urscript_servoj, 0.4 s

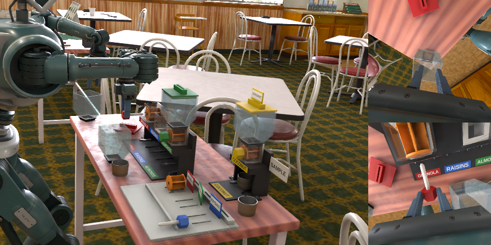R joints 92 9 -97 96 91 -84 87, 393 40 139, 0 -1 -100, 0 -100 1, 34. L joints 124 74 -126 126 -87 93 -18, 334 345 179, -8 17 -98, -92 -39 1, 31. Torso joints 349. Base. Camera -74 -1553 667, 39 87 -31, 92 -38 8
servoj([1.6020, 0.1509, -1.6885, 1.6794, 1.5872, -1.4613, 1.5217]) # right
rq_move(177) # right
servoj([2.1593, 1.2886, -2.1912, 2.2072, -1.5263, 1.6198, -0.3062]) # left
rq_move(184) # left
set_torso([0.349])
set_base([0.000, 0.000, 0.0000])

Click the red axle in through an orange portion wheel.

servoj([1.6011, 0.1516, -1.6888, 1.6793, 1.5865, -1.4611, 1.5226]) # right
rq_move(232) # right
servoj([2.1103, 1.3761, -2.1801, 2.2044, -1.6246, 1.6945, -0.3512]) # left
set_base([0.000, 0.000, 0.0001])
